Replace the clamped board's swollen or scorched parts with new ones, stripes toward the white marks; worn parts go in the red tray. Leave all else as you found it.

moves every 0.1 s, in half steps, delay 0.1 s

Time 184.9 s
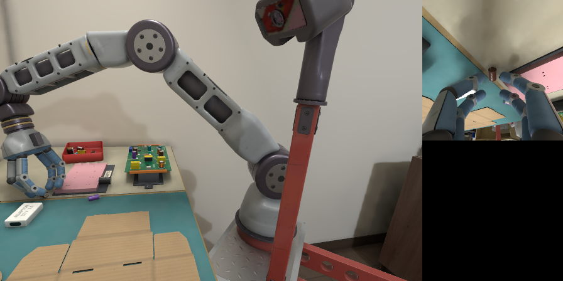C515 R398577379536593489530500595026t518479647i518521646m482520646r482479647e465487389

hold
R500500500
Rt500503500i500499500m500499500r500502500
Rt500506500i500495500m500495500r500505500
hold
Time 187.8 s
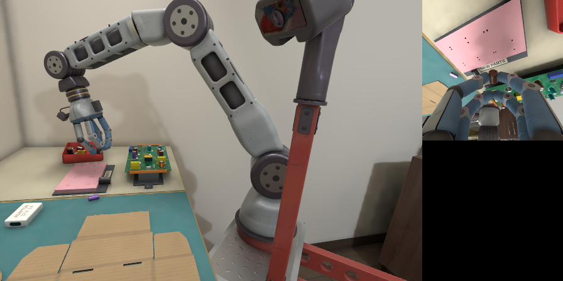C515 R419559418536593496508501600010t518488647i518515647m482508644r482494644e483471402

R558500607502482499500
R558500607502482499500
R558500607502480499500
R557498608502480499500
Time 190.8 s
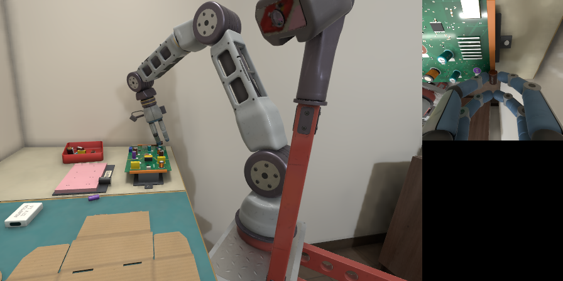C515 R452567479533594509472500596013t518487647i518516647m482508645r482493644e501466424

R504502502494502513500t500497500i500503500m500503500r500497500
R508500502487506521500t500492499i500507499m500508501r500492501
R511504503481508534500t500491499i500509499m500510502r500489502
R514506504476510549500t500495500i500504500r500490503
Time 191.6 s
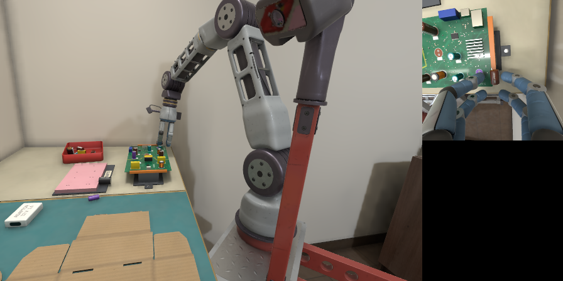C515 R454569479484597484478512597027t518479647i518522647m482519646r482481647e517460426

R508516502470512567500
R505516501470512567500
R503514501472512563500
R501514502473510557500
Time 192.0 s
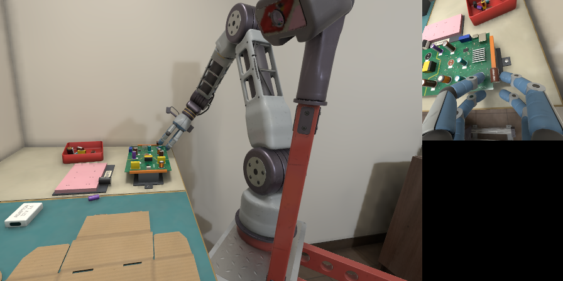C515 R455572478440573468478523595026t518479647i518521646m482520647r482480646e524462436

R500512500477508551500
R500510500481508543500
R500506500490506527500
hold
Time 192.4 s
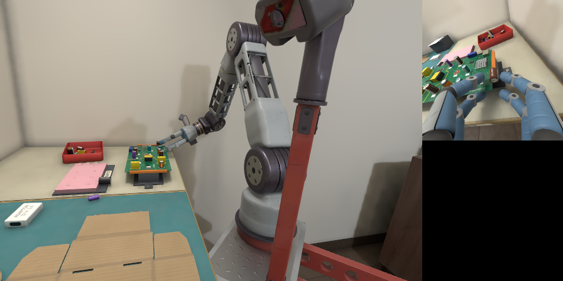C515 R454574478416540463474530592026t518479647i518521646m482520647r482480646e525470450

R499500498498500501500
hold
hold
R498502501500498500500
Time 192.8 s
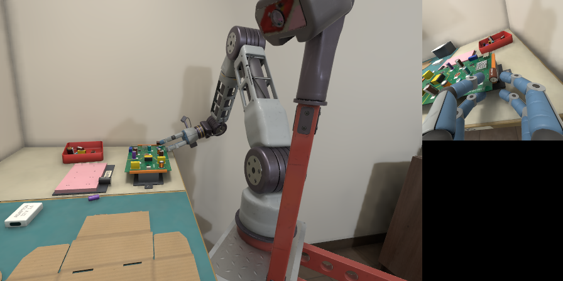C515 R454574478414536463474531591026t518479647i518521646m482520647r482480646e525472452

R498504501t500502500i500499500m500498500r500501500
Rt500505500i500495500m500495500r500504500
hold
Rt500505500m500495500r500504500
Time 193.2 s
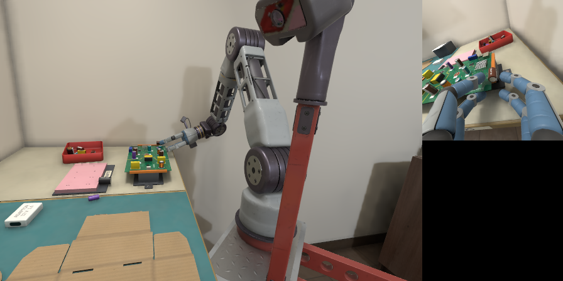C515 R454574478414536463473531591023t518481647i518520646m482518647r482481646e525472453

Rt500505500i500495500m500495500r500504500
Rt500505500i500495500m500495500r500504500
Rt500502500m500496500r500504500
Rt500500499i500501500r500505500
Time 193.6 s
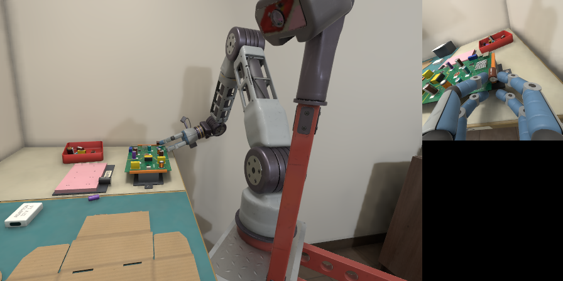C515 R454574478414536463473531591013t518486647i518516647m482513647r482486646e525472453

Rt500505498i500494498m500496498r500504499
Rt500509497i500489496m500492496r500508497
Ri500488495m500492496r500506496
Ri500488495m500493497r500506497
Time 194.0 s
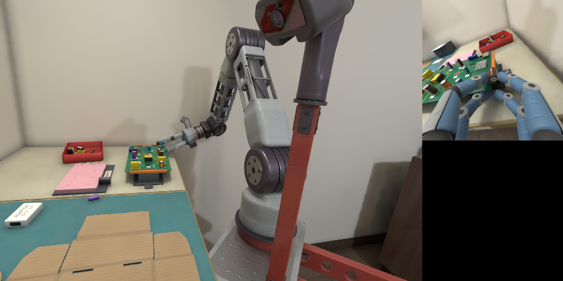C515 R454574478414536463473531591012t518487647i518515647m482508645r482491646e525472453

Rr500504498
Ri500489496m500496499
hold
Rt500510496i500487495m500494498r500506498
R511492503t500515493i500479491m500486493r500513494
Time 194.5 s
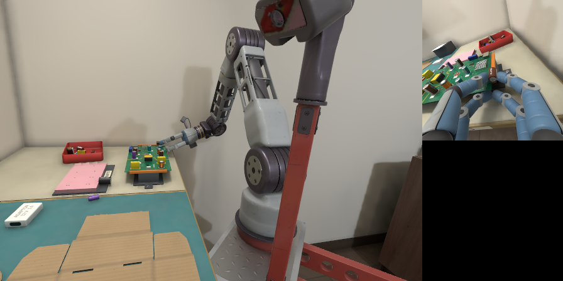C515 R454574478414536463473531591011t518487647i518514646m482505644r482492644e525472453

R525484506t500518491i500475488m500483490r500517491
R534480510505502497500t500518491m500483490r500518490
R533482509511504491500i500474488r500518491
R525474504523508480500
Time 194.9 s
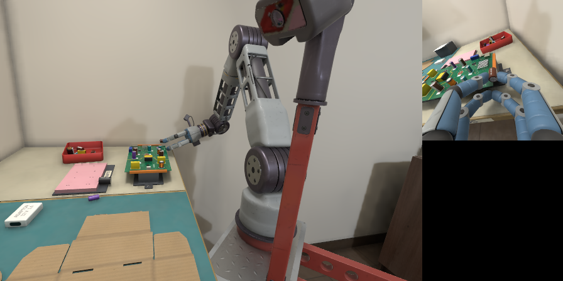C515 R458572480414537464474530592010t518488646i518514646m482504643r482493644e528470451

R517468502531512470500
R511462498533512469500
R507464500529510474500
R504466500519508484500
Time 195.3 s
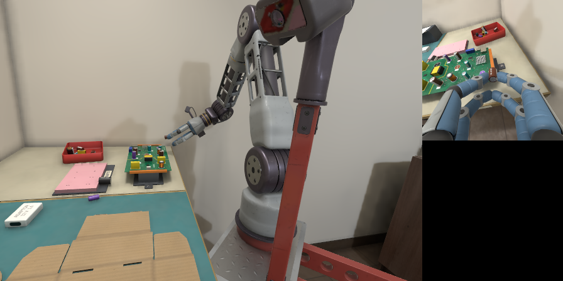C515 R463566481421557479485515598010t518488646i518514646m482504643r482493644e532460433

R503472501508504493500
R498472497500502496500
R495472491493504492500
R488480479480514482500
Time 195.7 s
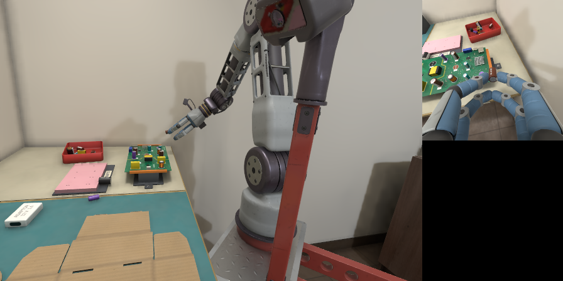C515 R463560481425565487490508599010t518488646i518514646m482504643r482493644e534455423

R482490466468522470500
R476496456462530460500
R473498451459536454500
R471498450457540451500
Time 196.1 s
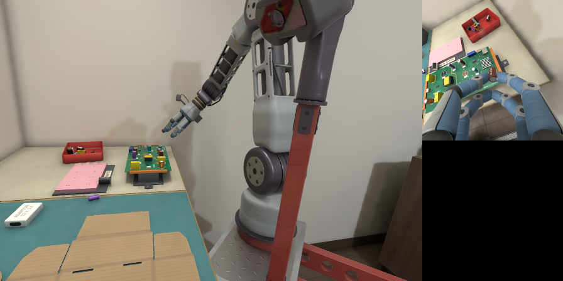C515 R460557474437576483508528596010t518488646i518514646m482504643r482493644e534454416

R471498450461542449500
R471500450465544449500
R471498447469546447500
R470498446471550443500
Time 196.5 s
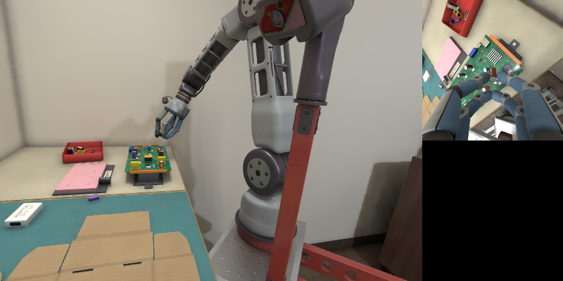C515 R454557463461589476548542577010t518488646i518514646m482504643r482493644e529454413

R469500447475552441500
R470500448480552442500
R472500452484548445500
R476500459489540453500
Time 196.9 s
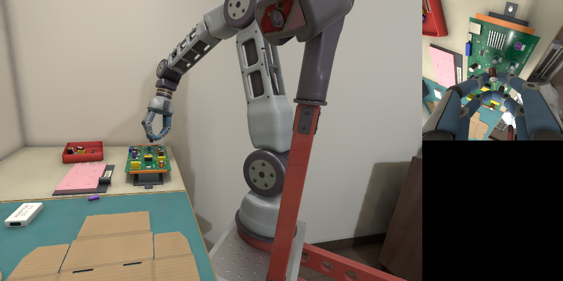C515 R449557452489594468585525546010t518488646i518514646m482504643r482493644e519456415

R481504467495530464500
R488510479497520476500
R494518490497510488500
R499514498
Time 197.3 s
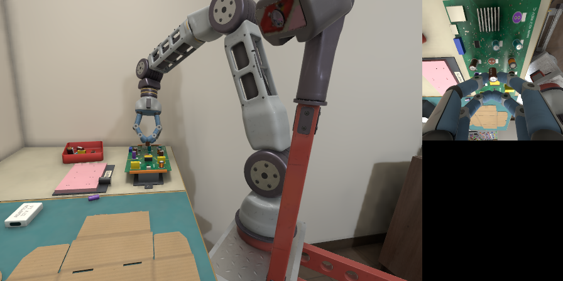C515 R445558444508593464597501524010t518488646i518514646m482504643r482493644e511459417

R500506500
hold
hold
hold
R498506504503508501500
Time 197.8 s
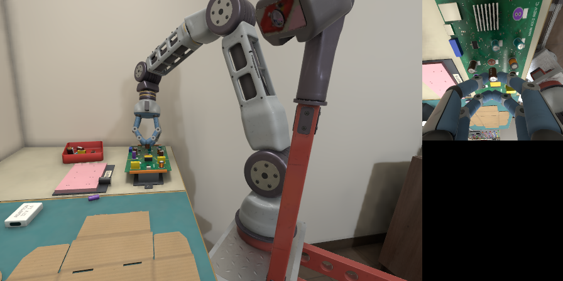C515 R445560444509593463597500522010t518488646i518514646m482504643r482493644e509460418

R492514507504516500500
R494518506504514500500
R497520502502508499500
R499514498
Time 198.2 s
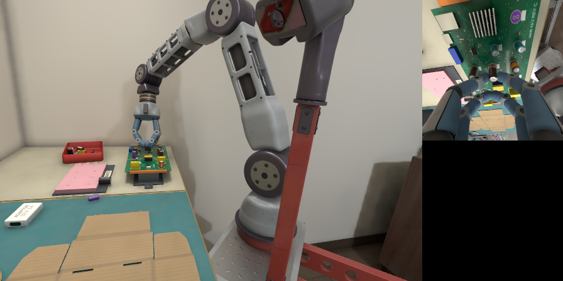C515 R444563445506593465599499514010t518488646i518514646m482504643r482493644e509460418

R499510498
hold
hold
hold
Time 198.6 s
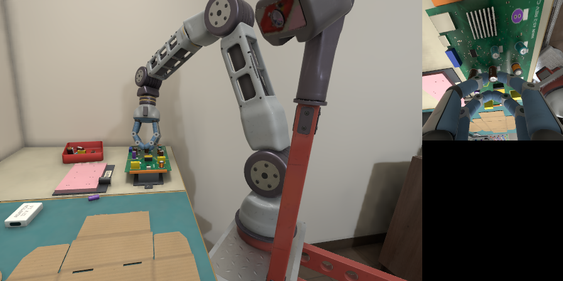C515 R444564445506593465599499513010t518488646i518514646m482504643r482493644e508461418

hold
hold
R501500497
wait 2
R500502500
R502504499
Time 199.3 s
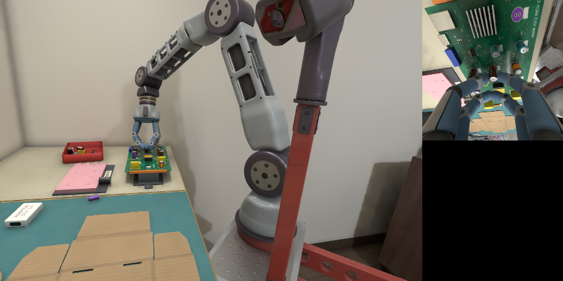C515 R444564444506593465599499513010t518488646i518514646m482504643r482493644e508461418

R501504497
hold
R500502500
hold
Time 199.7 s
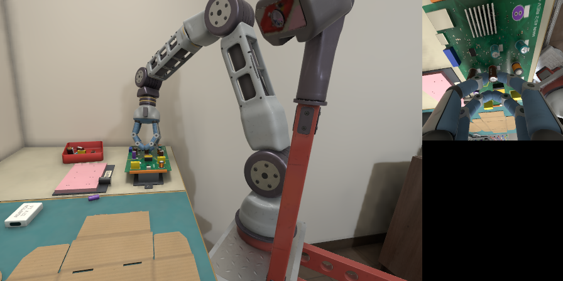C515 R444565444506593465599499513010t518488646i518514646m482504643r482493644e508461418

R500502500
hold
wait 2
R500504500t501518492i499474488
R500506500i499474488
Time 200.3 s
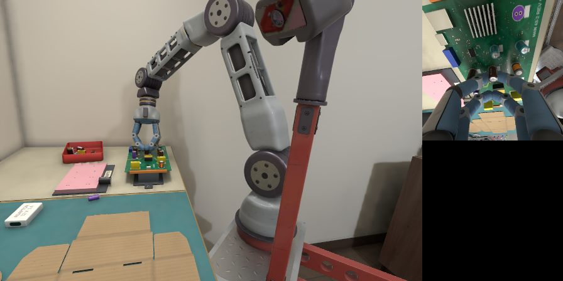C515 R444565444506593465599499513010t518488646i518514646m482504643r482493644e508461418

R500508500i499474488
R499510498i499474488
R501510497t500517492i499474488
R501512497i499474488
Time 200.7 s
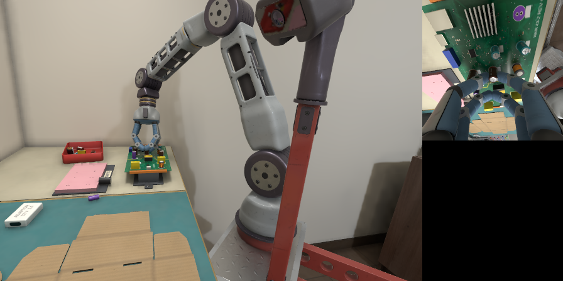C515 R444566444505594465599499513010t518489646i518514646m482504643r482493644e508461418

hold
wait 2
R500504500
R500498500i499474488
R500498500
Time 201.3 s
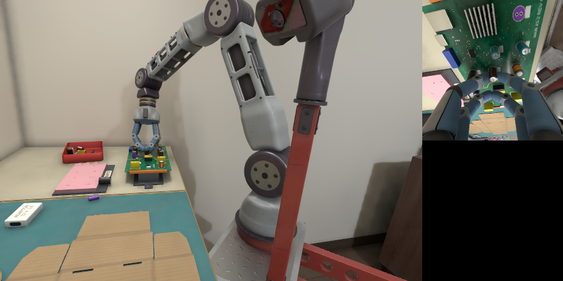C515 R444566444506594465599499513010t518489646i518514646m482504643r482493644e508461418

hold
Ri499474487
hold
hold
R500498500
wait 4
Rt500509496i499486495m500491496r500509496
Rt500501500i500499500m500499500r500501500
Rt500499500i500501500m500501500r500499500
hold
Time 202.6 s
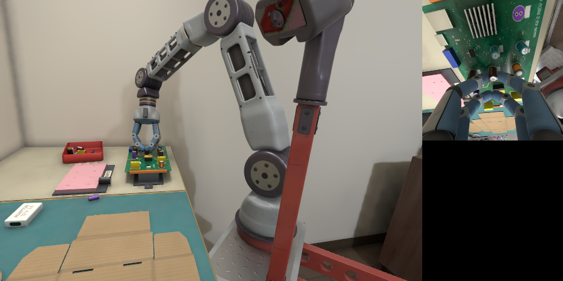C515 R444566444506593465599499513012t518487647i518515647m482505644r482492645e508461418

Rt500499499i500500499m500501499r500499499
Ri500500499
Rt500495499i500504499m500505500r500496500
Rt500494500i500506500m500510502r500492502
Rt500495500m500511502r500492502
Ri500502500m500509502r500493501
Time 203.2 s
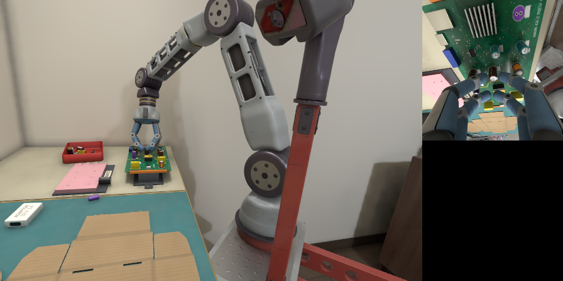C515 R444566444506593465599499513021t518482646i518519646m482510644r482488645e508461418

R500490500i500499500r500496501
R500474500i500498500m500503501
R500466500
R500470500r500499500
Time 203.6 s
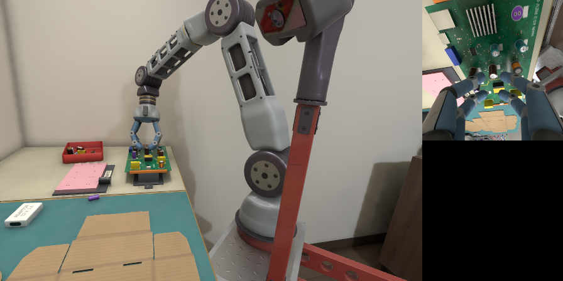C515 R444563444506593465599499513024t518480646i518521646m482518646r482482646e509460418

R498480497502494503500r500499500
R496490486504482507500
R491496468506466510500t500499500i500501500m500502500r500499500
R485498451507448517500r500499500
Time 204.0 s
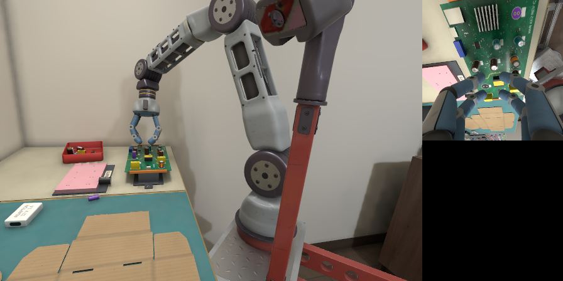C515 R443558443505594467598501519024t518480646i518520646m482519646r482481646e511459415

R480500435510428522500t500498500i500502500m500503500r500498500
R477500421514412524500
R473500414516402523500t500498500i500502500m500502500r500498500
R472500412516400519500
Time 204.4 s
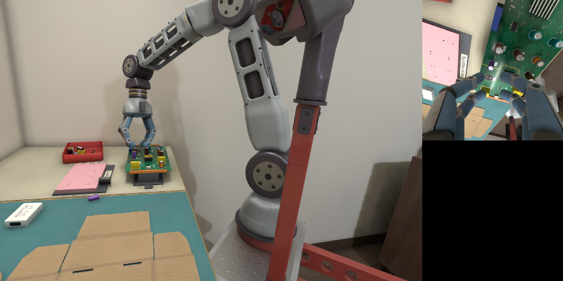C515 R439558430506597477576511564027t518479646i518521647m482521646r482479646e513457407

R474500416515404514500i500502500m500502500r500498500
R475500422513410511500t500499500
R479502433511422507500r500498500
R482508446509436504500r500499500
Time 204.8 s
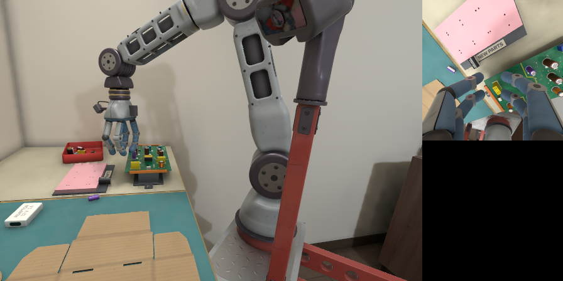C515 R434558413506600493514506599030t518477646i518523647m482523646r482477646e514455399

R487522461506454503500
R490544476503472501500
R497550488502486499500
R500544496
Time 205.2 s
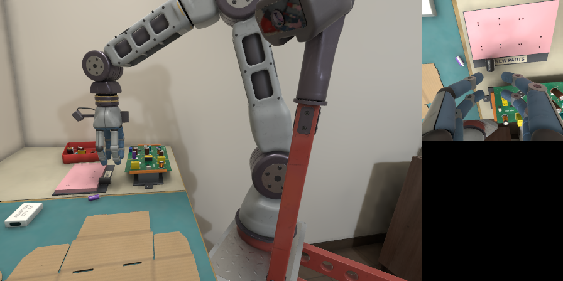C515 R430563404505600501478500598031t518477646i518523647m482524646r482476646e511456395

R500526500
hold
hold
hold
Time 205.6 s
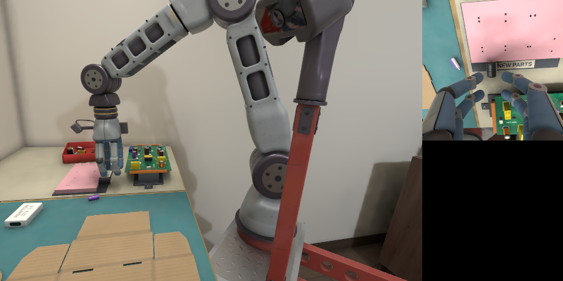C515 R430570403505600501476500597031t518477646i518523647m482524646r482476646e508457395

hold
hold
R498518497500498500500
R497536495
R496542498
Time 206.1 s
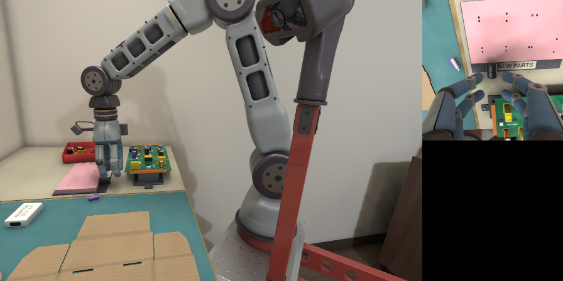C515 R430572403506600501475500597031t518477646i518523647m482524646r482476646e507457395

R497532499
R500520500
hold
R500500500
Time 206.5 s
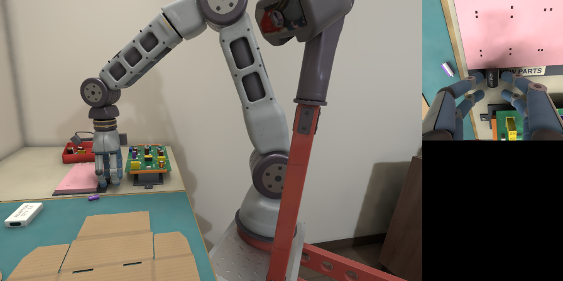C515 R430578402506600501475500597031t518477646i518523647m482524646r482476646e503459395

Rt500501500i500498500m500499500r500501500
Rt500505500i500495500m500495500r500505500
Rt500508500i500491500m500492500r500508500
Ri500495500m500490500
Ri500495500m500495500r500505500
Rt501500500i500498500r500502500
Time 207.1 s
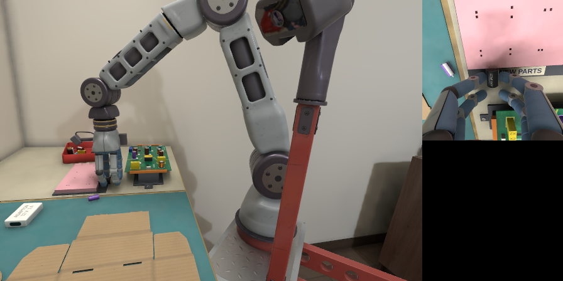C515 R430578402505600501475500597019t518483647i518518647m482517646r482482647e503459395

Rt500503499i500493498m500497499r500504499
Rt500506498i500490496m500494497r500507497
hold
Rt500507498i500490497m500495498r500506498
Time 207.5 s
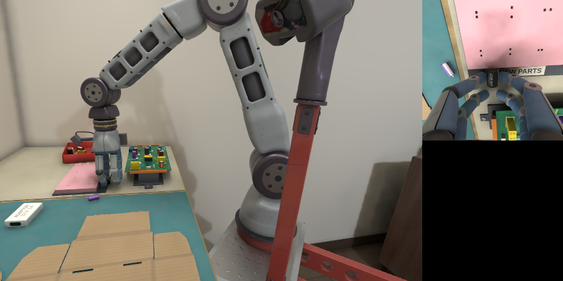C515 R430578402505600501475500597018t519483647i518517647m482513646r482487646e503459395

Ri500491497r500503499
hold
hold
R505482501
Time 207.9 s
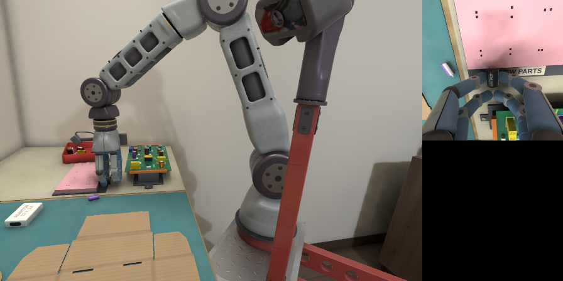C515 R430578402505600501475500597017t518483647i518517647m482508644r482492644e503459395

R511460503
R508432502
R502418503
R505424516
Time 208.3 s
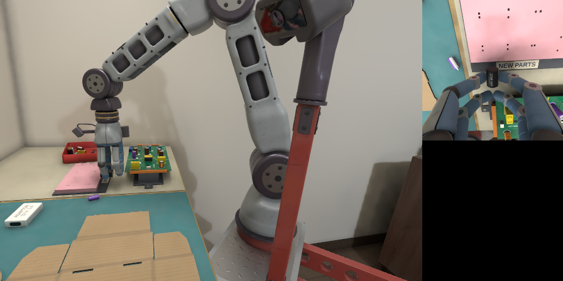C515 R431570403505600501475500597017t518483647i518517647m482508644r482492644e508457395

R510448536
R517474569500498500500
R524490597
R531498616
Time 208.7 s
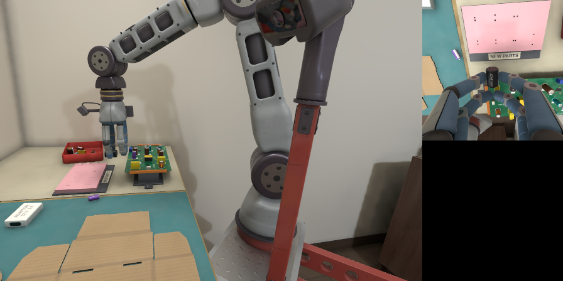C515 R433558411505600501475500597017t518483647i518517647m482508644r482492644e515455396

R532500625
R534502629501498502500
R532502630
R532500630
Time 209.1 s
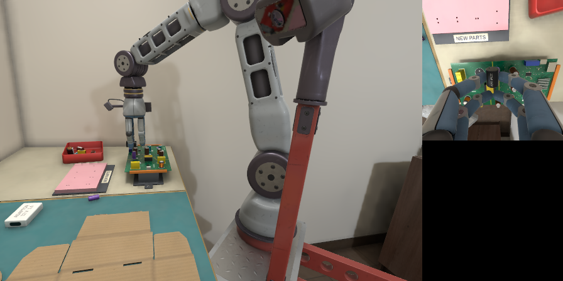C515 R440558437505600501474500597017t518484647i518517647m482508644r482492644e517455403

R533500627
R531500621500498500500
R528502611
R521512587
